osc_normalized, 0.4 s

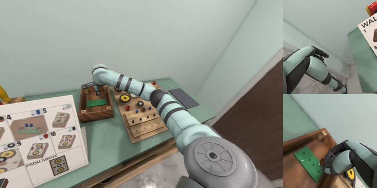R 677 -233 112, -1 0 -100, 98 -21 -1, 20, tips 13 23 105, 18 56 105, 4 55 105. L 481 452 317, 13 3 -99, -97 -20 -14, 61, tips 13 11 103, 13 -89 104, 5 -37 63. Base. Head -43 29. Camera 184 -61 527, 51 -60 -62, -66 -73 16

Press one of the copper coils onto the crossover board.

[0.184, 0.291, -0.240, 0.001, 0.000, -0.074, 0.88, 0.000, 0.000, 0.000, 0.000, 0.000, 0.000, 0.000, 0.000, 0.000, 0.000, 0.006, -0.002, 0.000, 0.000, 0.000, -0.51, 0.000, 0.000, 0.000, 0.000, 0.000, 0.000, 0.000, 0.000, 0.000, 0.000, 0.000, 0.000, 0.000, 0.000]
